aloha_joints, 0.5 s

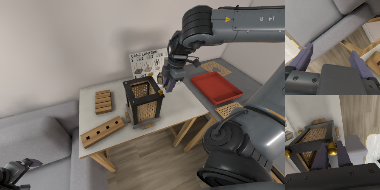R joints 32 134 -19 132 -71 40 75, 264 -461 308, 7 5 -100, -71 70 -2, 24. L joints 39 -11 -6 83 -12 -108 23, 638 95 127, 25 -7 -96, 0 -100 7, 94. Torso joints 412. Base. Head -63 48. Camera 196 -70 683, 30 -59 -75, -89 -46 0
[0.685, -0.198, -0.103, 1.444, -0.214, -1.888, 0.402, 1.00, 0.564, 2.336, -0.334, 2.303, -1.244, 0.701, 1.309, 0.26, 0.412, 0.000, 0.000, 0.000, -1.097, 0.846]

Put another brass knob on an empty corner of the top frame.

[0.685, -0.198, -0.103, 1.444, -0.214, -1.888, 0.402, 1.00, 0.502, 2.329, -0.277, 2.290, -1.232, 0.714, 1.213, 0.00, 0.412, 0.000, 0.000, 0.000, -1.098, 0.847]
